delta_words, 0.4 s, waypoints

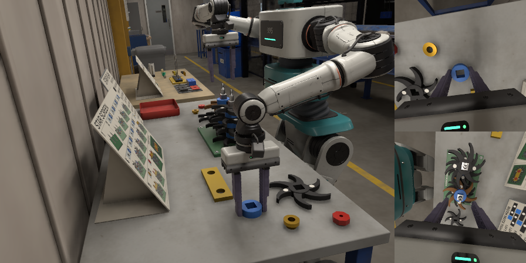R 80 232 1216, 0 100 0, -98 0 -20, 72. L 98 458 660, 0 100 0, -98 0 -19, 53. Base. Camera 1272, -3 35 94, 100 8 0

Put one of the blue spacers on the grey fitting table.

R down 92 open 1 L down 1 away 1 tipaway 0 close 10 B500500500
